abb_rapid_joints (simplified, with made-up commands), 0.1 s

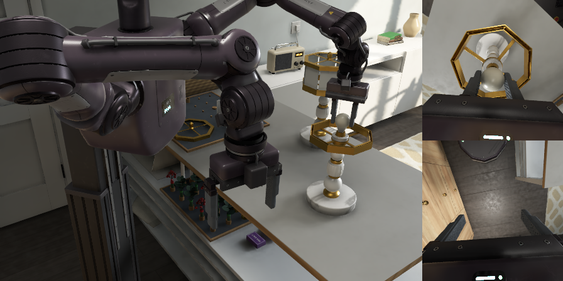R joints 159 54 -143 125 -78 33 -169, 383 -278 1120, 0 0 -100, 69 72 0, 110. L joints 128 42 -140 88 -68 28 -151, 539 331 1037, 0 0 -100, -98 17 0, 43. Torso joints 766. Base. Camera 519 -871 1594, -27 83 -48, 95 31 -1
T_ROB_R: MoveAbsJ [159.4,54.4,-143.4,125.4,-77.8,32.9,-169.3], v10, fine, tool0;
T_ROB_R: g_MoveTo 110.0;
T_ROB_L: MoveAbsJ [128.0,42.3,-140.1,87.6,-68.4,27.8,-151.5], v10, fine, tool0;
T_ROB_L: g_MoveTo 43.2;
Set_torso [765.7];
Set_base [0.0,0.0,0.0];

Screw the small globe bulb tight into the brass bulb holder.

T_ROB_L: MoveAbsJ [128.1,42.3,-140.2,87.7,-68.4,27.8,-151.9], v10, fine, tool0;
T_ROB_L: g_MoveTo 57.2;
Set_base [-0.1,0.1,0.0];
